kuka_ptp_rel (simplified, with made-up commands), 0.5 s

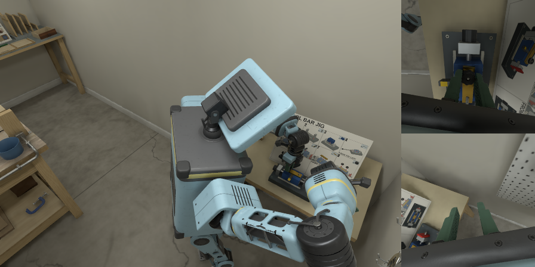R joints -26 136 41 127 -104 62 94, 459 -260 324, 63 -14 -77, -23 -97 -1, 34. L joints 91 27 -94 100 -97 84 -164, 423 89 105, 0 0 -100, 85 53 0, 23. Torso joints 517. Base. Camera -102 -642 1125, 8 72 -69, 99 -15 -5

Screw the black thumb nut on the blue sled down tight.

R: PTP_REL {A1 0.01, A2 -0.13, A3 -0.08, A4 0.05, A5 -0.06, A6 -0.03, A7 -0.05}
L: PTP_REL {A1 -0.94, A2 -0.07, A3 1.18, A4 -0.17, A5 -0.35, A6 0.88, A7 22.38}
L: GRIP(32.7)
